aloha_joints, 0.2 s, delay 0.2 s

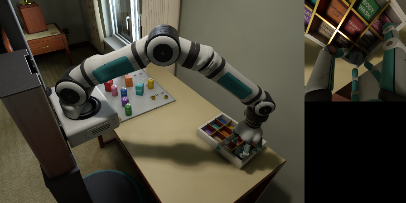R joints 39 55 70 0 55 63, 579 -419 82, -1 0 -100, -20 -98 0, 54, tips 0 -36 146, 98 -32 140, 20 27 146, -21 28 147, -98 -32 141. Torso joints 718. Base. Camera -45 -661 799, 43 64 -64, 83 -55 0
[0.678, 0.962, 1.218, -0.005, 0.964, 1.094, 0.34, 0.000, -0.036, 0.146, 0.098, -0.032, 0.140, 0.020, 0.027, 0.146, -0.021, 0.028, 0.147, -0.098, -0.032, 0.141, 0.718, 0.000, 0.000, 0.000]

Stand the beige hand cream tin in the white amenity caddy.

[0.593, 0.712, 1.559, -0.004, 0.872, 1.158, 0.36, 0.000, -0.037, 0.146, 0.112, -0.036, 0.130, 0.022, 0.029, 0.146, -0.022, 0.030, 0.147, -0.111, -0.036, 0.130, 0.718, 0.000, 0.000, 0.000]
